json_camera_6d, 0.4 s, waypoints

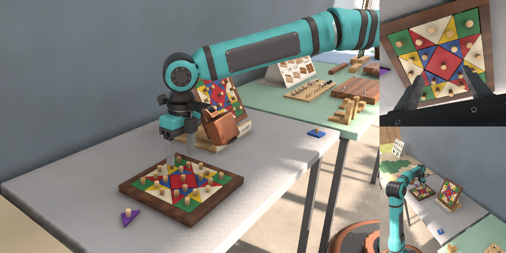R -23 75 915, 0 92 39, 64 -30 71, 70. Base. Camera 526, 1 -92 -39
{"arm": {"position": [-0.023, 0.075, 0.915], "rotation": [-0.767, -0.249, 0.591, 0.641, -0.295, 0.708], "gripper": 0.070}, "base": [0.000, 0.000, 0.000]}

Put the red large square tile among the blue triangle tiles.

{"arm": {"position": [-0.050, -0.003, 0.908], "rotation": [-0.767, -0.249, 0.591, 0.642, -0.296, 0.707], "gripper": 0.070}, "base": [0.000, 0.000, 0.000]}
